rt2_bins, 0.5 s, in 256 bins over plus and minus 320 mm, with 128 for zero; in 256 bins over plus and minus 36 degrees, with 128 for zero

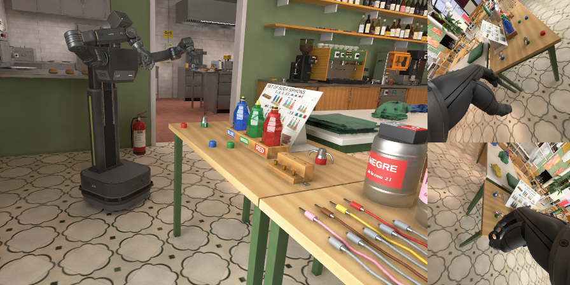R 483 -161 1063, 0 0 -100, 92 39 0, 17, tips 13 24 105, 18 56 106, 3 53 106, -8 35 48, -18 35 43. L 512 281 1063, 0 0 -100, -95 30 0, 50, tips 13 -8 105, 20 -70 105, 5 -71 105, -8 -34 55, -18 -33 50. Base. Camera 1658 -1485 1123, -45 85 -28, 87 49 5

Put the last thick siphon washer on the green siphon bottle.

0 128 128 128 128 128 128 247 128 128 128 128 128 128 128 128 128 128 128 128 128 128 128 128 128 128 128 128 128 98 128 128 128 128 128 128 128 128 128 128 128 128 128 128 128 125 78 150
